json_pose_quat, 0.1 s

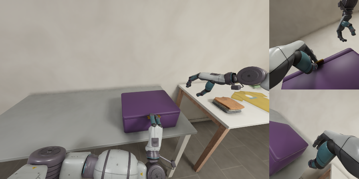R 726 -472 1065, 37 18 -91, 81 41 41, 60, tips 21 18 153, 30 98 155, 6 98 155. L 632 -181 942, 98 -17 -6, -6 0 -100, 0, tips 22 -47 152, 32 -68 155, 6 -69 154. Base. Head -8 30. Camera 234 -12 1381, 86 -12 -50, -14 -99 0
{"right": {"position": [0.726, -0.472, 1.065], "rotation": [0.112, 0.514, 0.832, 0.179], "gripper": 0.060, "thumb": [0.021, 0.018, 0.153], "index": [0.030, 0.098, 0.155], "middle": [0.006, 0.098, 0.155]}, "left": {"position": [0.632, -0.181, 0.942], "rotation": [0.440, -0.474, 0.552, -0.527], "gripper": 0.000, "thumb": [0.022, -0.047, 0.152], "index": [0.032, -0.068, 0.155], "middle": [0.006, -0.069, 0.154]}, "base": [0.000, 0.000, 0.000], "head": [-0.138, 0.524]}

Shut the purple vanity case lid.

{"right": {"position": [0.728, -0.473, 1.063], "rotation": [0.111, 0.514, 0.832, 0.179], "thumb": [0.022, 0.018, 0.153], "middle": [0.006, 0.099, 0.155]}, "left": {"position": [0.635, -0.181, 0.933], "rotation": [0.437, -0.475, 0.556, -0.524], "thumb": [0.025, -0.068, 0.144], "index": [0.029, -0.049, 0.147], "middle": [0.007, -0.058, 0.149]}, "head": [-0.140, 0.524]}
